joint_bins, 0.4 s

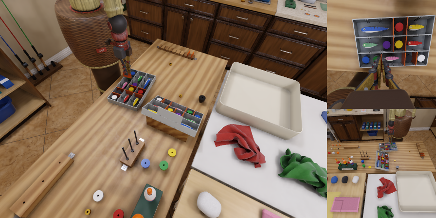R joints -13 15 52 104 0 9 -31, 410 91 86, 0 0 -100, 70 -72 0, 2. Torso joints 419. Base. Camera 1139 -46 707, -52 29 -81, 43 90 5

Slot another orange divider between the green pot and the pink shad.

128 131 129 126 128 126 128 0 128 128 128 128
